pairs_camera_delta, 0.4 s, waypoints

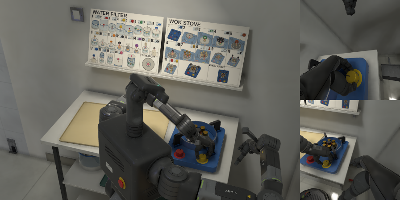R 407 254 1614, -50 67 56, 36 -42 83, 96, tips 15 -12 123, 21 106 124, 4 106 125, -13 107 122, -28 104 102. L 268 286 1793, -3 85 52, -95 14 -28, 33, tips 15 -22 124, 24 -70 125, 6 -69 125, -10 -43 56, -22 -42 51. Base. Camera 1309, 0 -83 -56

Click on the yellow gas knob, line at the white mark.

R: position x=+0 y=+0 z=+0 | L: position x=-1 y=-18 z=-13 grip=+12 thumb thumb_x=+1 thumb_y=+5 thumb_z=+0 index index_x=+0 index_y=-6 index_z=+0 middle middle_x=+0 middle_y=-7 middle_z=+0 ring ring_x=+0 ring_y=+3 ring_z=+4 little little_x=+0 little_y=+1 little_z=+3 | base forward=+0 left=+0 turn_left=+0.0
